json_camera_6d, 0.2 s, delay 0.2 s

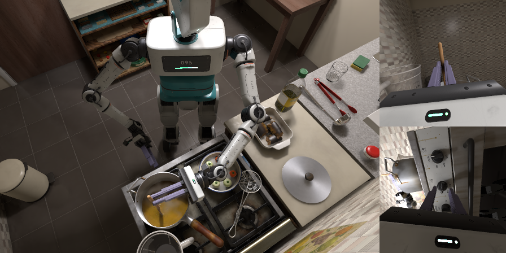R -190 198 1244, 50 75 -42, 26 33 91, 40. L -123 258 828, -90 29 -33, -42 -79 44, 11. Base. Camera 1978, -1 -48 -88
{"right": {"position": [-0.190, 0.198, 1.244], "rotation": [-0.822, 0.568, 0.034, 0.265, 0.328, 0.907], "gripper": 0.040}, "left": {"position": [-0.123, 0.258, 0.828], "rotation": [0.133, -0.536, -0.834, -0.424, -0.791, 0.441], "gripper": 0.011}, "base": [0.000, 0.000, 0.000]}

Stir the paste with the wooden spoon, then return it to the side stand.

{"right": {"position": [-0.190, 0.198, 1.244], "rotation": [-0.822, 0.569, 0.034, 0.265, 0.328, 0.907], "gripper": 0.040}, "left": {"position": [-0.065, 0.251, 0.831], "rotation": [0.129, -0.543, -0.830, -0.475, -0.768, 0.429], "gripper": 0.000}, "base": [0.000, 0.000, 0.000]}
